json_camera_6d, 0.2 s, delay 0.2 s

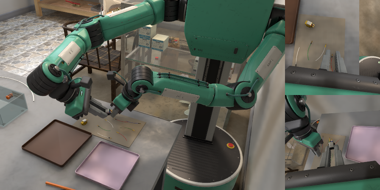R -124 53 808, 63 46 63, 1 80 -60, 10. L -105 66 977, -49 55 67, 49 -46 74, 13. Camera 643, 5 -83 -56
{"right": {"position": [-0.124, 0.053, 0.808], "rotation": [0.778, -0.386, -0.496, 0.014, 0.800, -0.600], "gripper": 0.010}, "left": {"position": [-0.105, 0.066, 0.977], "rotation": [-0.721, -0.691, 0.044, 0.490, -0.464, 0.738], "gripper": 0.013}}

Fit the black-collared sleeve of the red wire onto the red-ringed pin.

{"right": {"position": [-0.125, 0.054, 0.808], "rotation": [0.778, -0.386, -0.496, 0.015, 0.800, -0.600], "gripper": 0.000}, "left": {"position": [-0.105, 0.069, 0.977], "rotation": [-0.721, -0.691, 0.044, 0.490, -0.464, 0.739], "gripper": 0.013}}
